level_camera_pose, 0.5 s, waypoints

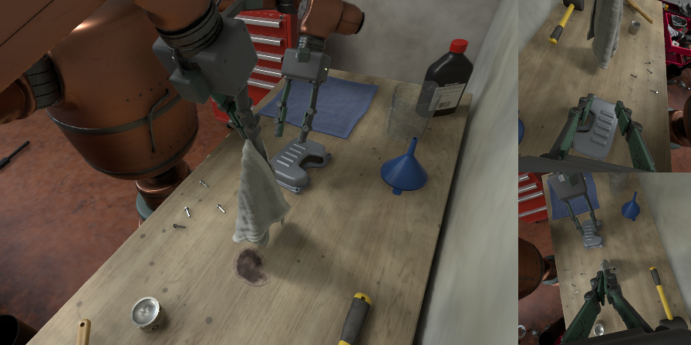R -48 293 381, 18 94 30, 86 0 -51, 1. L 29 474 587, -28 83 -48, -86 1 51, 50. Camera 1533, -7 72 69, 99 10 0
R488573345518594530586500449001 L507618397472583452414501551050

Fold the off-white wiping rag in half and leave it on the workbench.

R487571347517594531588500452001 L507619396473582449412501548050
